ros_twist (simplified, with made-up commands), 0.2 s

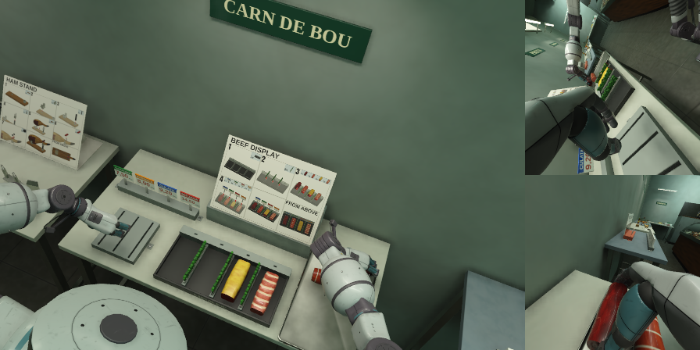R 876 -357 55, 37 -1 -93, 10 -99 5, 119, tips 22 -16 149, 30 135 150, 5 133 152. L 547 461 144, 50 2 -87, -5 100 0, 23, tips 21 -36 153, 30 -79 154, 6 -79 155. Base. Camera -109 -258 1492, 63 20 -75, 41 -90 11

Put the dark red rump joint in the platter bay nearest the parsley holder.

right_twist: {linear: {x: -0.001, y: 0.002, z: 0.125}, angular: {x: 0.00, y: 0.00, z: 0.00}}
right_gripper: {position: 0.114}
right_thumb: {thumb_x: 0.000, thumb_y: 0.000, thumb_z: 0.000}
right_index: {index_x: 0.000, index_y: 0.000, index_z: 0.000}
right_middle: {middle_x: 0.000, middle_y: 0.000, middle_z: 0.000}
left_twist: {linear: {x: 0.000, y: 0.000, z: 0.000}, angular: {x: 0.00, y: 0.00, z: 0.00}}
left_gripper: {position: 0.023}
left_thumb: {thumb_x: 0.000, thumb_y: 0.000, thumb_z: 0.000}
left_index: {index_x: 0.000, index_y: 0.000, index_z: 0.000}
left_middle: {middle_x: 0.000, middle_y: 0.000, middle_z: 0.000}
cmd_vel: {linear: {x: 0.000, y: 0.000}, angular: {z: 0.00}}
